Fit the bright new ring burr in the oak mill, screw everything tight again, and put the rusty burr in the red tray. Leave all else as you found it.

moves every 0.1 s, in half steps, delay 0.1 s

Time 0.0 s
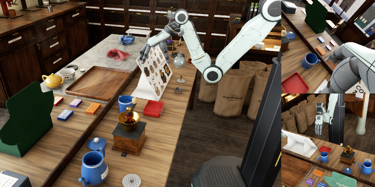C531 R520622547500600500400500499115t519487648i527625649m505626650r484626645e597635537

hold
R500496500
R500484500e500486500
R500470500e503470499
R500458500e500458500
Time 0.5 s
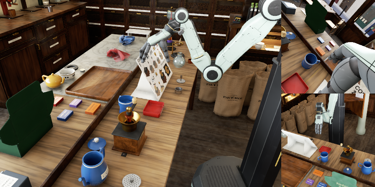C531 R520618547500600500400500499115t519487648i527625649m505626650r484626645e597631537

R501450498e495454502
R500450500e495454502
R500454500e497456501
R500460500e500458500
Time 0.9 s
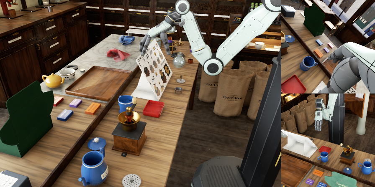C531 R520608547500600500400500499115t519487648i527625649m505626650r484626645e596621538

R500458500e500458500
R500458500e500458500
R500458500e500460500
R500460500e500460500
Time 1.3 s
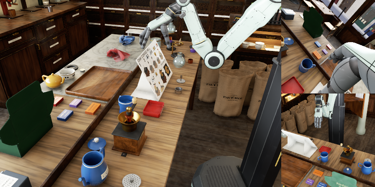C531 R520597547500600500400500499115t519487648i527625649m505626650r484626645e596612538

R500462500e503460499
R500468500e508462497
R500480500e510474498
hold
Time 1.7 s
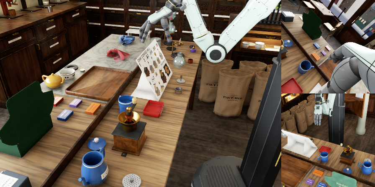C531 R520592547500600500400500499115t519487648i527625649m505626650r484626645e597604537

hold
hold
R500498500
hold
